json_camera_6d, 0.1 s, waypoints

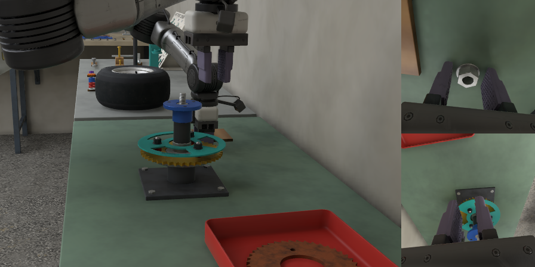R 23 -100 914, -2 96 26, -95 6 -29, 23. L 7 25 1410, -2 96 27, 20 26 -94, 44. Base. Camera 418, 3 -96 -27
{"right": {"position": [0.023, -0.100, 0.914], "rotation": [0.296, 0.257, -0.920, -0.955, 0.055, -0.292], "gripper": 0.023}, "left": {"position": [0.007, 0.025, 1.410], "rotation": [0.979, -0.030, 0.202, 0.203, 0.264, -0.943], "gripper": 0.044}, "base": [0.000, 0.000, 0.000]}

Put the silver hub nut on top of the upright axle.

{"right": {"position": [0.024, -0.100, 0.915], "rotation": [0.296, 0.258, -0.920, -0.955, 0.055, -0.292], "gripper": 0.023}, "left": {"position": [0.008, 0.027, 1.411], "rotation": [0.979, -0.028, 0.201, 0.201, 0.272, -0.941], "gripper": 0.016}, "base": [0.000, 0.000, 0.000]}
